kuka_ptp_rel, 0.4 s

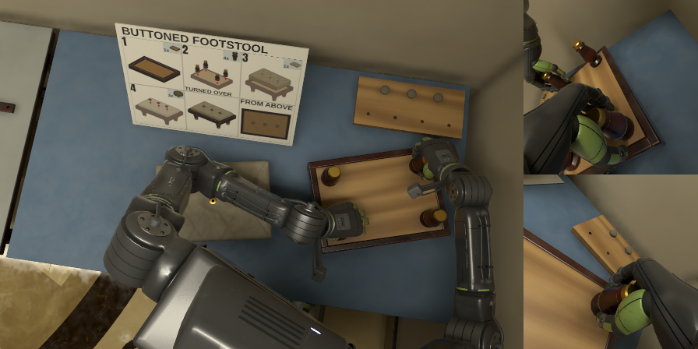R joints 40 33 -46 86 54 -60 -7, 543 -144 70, -3 0 -100, 75 66 -2, 34, tips 15 21 124, 21 69 126, 4 71 125, -13 65 121, -28 67 109. L joints 31 18 -74 122 15 -81 35, 295 -66 78, 0 2 -100, -67 75 1, 59, tips 16 -10 124, 21 -84 125, 4 -84 125, -12 -83 122, -27 -86 109. Torso joints 453. Base. Camera 129 47 1236, 15 10 -98, 55 -83 0

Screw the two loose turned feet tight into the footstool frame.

R: PTP_REL {A1 -0.41, A2 -0.20, A3 0.22, A4 0.69, A5 -2.25, A6 -0.22, A7 3.44}
R: GRIP(15.5)
R: SET_thumb({thumb_x 2.2, thumb_y 23.0, thumb_z -11.4})
R: SET_index({index_x -0.4, index_y -14.3, index_z -5.4})
R: SET_middle({middle_x 0.6, middle_y -8.8, middle_z -3.1})
R: SET_ring({ring_x 0.0, ring_y -2.4, ring_z 0.0})
R: SET_little({little_x -0.1, little_y -1.8, little_z 0.0})
L: GRIP(58.4)
